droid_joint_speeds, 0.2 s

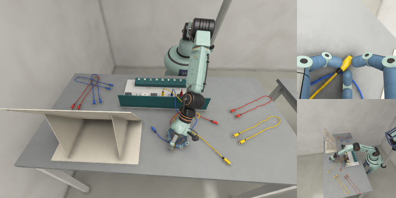R joints 17 52 69 -35 21 114, 691 -281 9, 45 -38 -81, -26 -92 30, 19, tips 0 -17 132, 16 9 132, -15 10 131. Torso joints 255. Base. Camera 968 -420 688, -67 6 -74, 11 99 -2

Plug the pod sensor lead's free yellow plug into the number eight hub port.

[0.00, 0.00, 0.01, 0.00, 0.00, 0.00, 0.91, 0.000, 0.013, 0.000, -0.012, -0.006, 0.001, 0.011, -0.005, 0.000, 0.000, 0.000, 0.000, 0.00]
